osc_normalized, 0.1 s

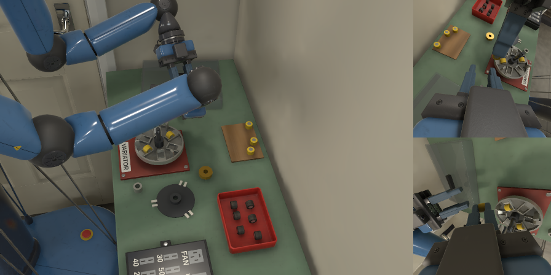R 454 209 132, -29 50 -82, 27 -77 -57, 14. L 444 279 122, 39 -65 -66, -82 -56 7, 28. Base. Camera 603 -538 908, -7 64 -76, 99 16 3

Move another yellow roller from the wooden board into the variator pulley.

[-0.026, -0.100, -0.022, -0.220, -0.049, -0.176, 1.00, 0.088, 0.047, -0.027, 0.083, 0.210, 0.167, 0.40, 0.000, 0.000, 0.000]
